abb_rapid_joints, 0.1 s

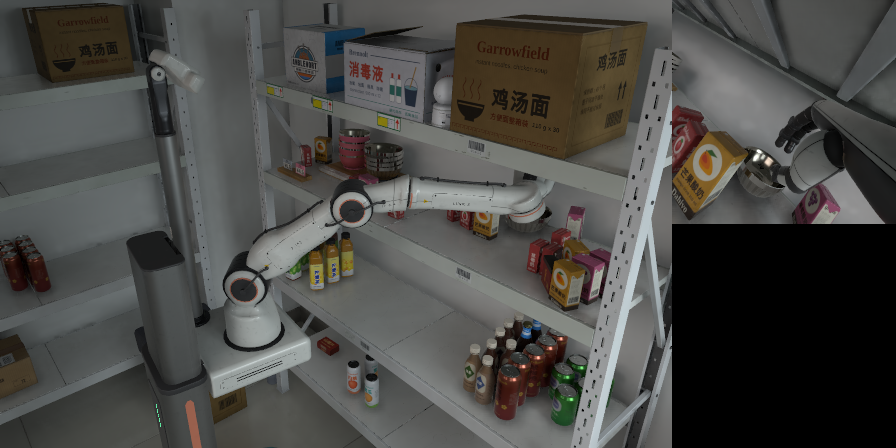R joints 35 46 49 -76 -82 113, 839 -227 128, 55 38 -74, 61 42 67, 34, tips 21 39 177, 34 94 178, 9 94 178, -14 58 92, -31 55 84. Torso joints 590. Camera -386 -1224 768, 46 78 -43, 85 -52 -3
MoveAbsJ [35.1,45.7,49.0,-76.3,-82.3,112.6], vmax, fine, tool0;
g_MoveTo 33.6;
Set_thumb [21.4,39.0,176.7];
Set_index [34.1,94.0,178.1];
Set_middle [9.1,93.8,177.5];
Set_ring [-14.3,58.0,92.2];
Set_little [-30.6,55.4,84.3];
Set_torso [590.2];

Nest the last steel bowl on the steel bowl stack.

MoveAbsJ [34.6,45.7,49.8,-77.3,-80.7,111.5], vmax, fine, tool0;
g_MoveTo 34.2;
Set_thumb [21.4,38.6,176.7];
Set_index [34.2,94.4,178.1];
Set_middle [9.2,94.0,177.5];
Set_ring [-14.3,57.0,93.4];
Set_little [-30.2,55.7,84.5];
